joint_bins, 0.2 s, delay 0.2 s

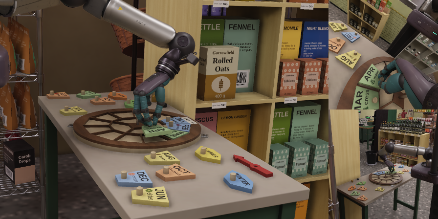R joints -29 84 -62 68 44 93 149, 520 -68 60, -1 -16 -99, -100 -8 2, 5, tips 15 36 124, 25 54 126, 6 56 125, -10 42 56, -22 41 51. Torso joints 689. Base. Camera 0 -1224 437, 42 87 -26, 90 -42 5

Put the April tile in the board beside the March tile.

128 127 128 129 129 126 128 0 128 128 128 128 128 128 128 128 128 128 128 128 128 128 128 128 128 128 128
